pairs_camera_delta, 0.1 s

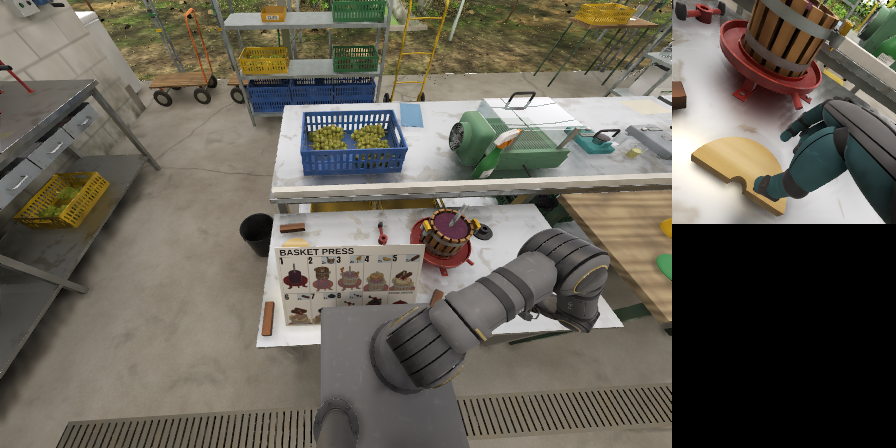R 512 235 745, -28 56 78, -3 -82 58, 31, tips 13 9 104, 12 70 105, 5 36 62. Base. Camera 807, 0 -58 -82

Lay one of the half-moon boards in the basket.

position x=+0 y=+3 z=+5 grip=+3 thumb thumb_x=+0 thumb_y=-3 thumb_z=+0 index index_x=+0 index_y=+3 index_z=+0 middle middle_x=+0 middle_y=+0 middle_z=+0 | base forward=+0 left=+0 turn_left=+0.0
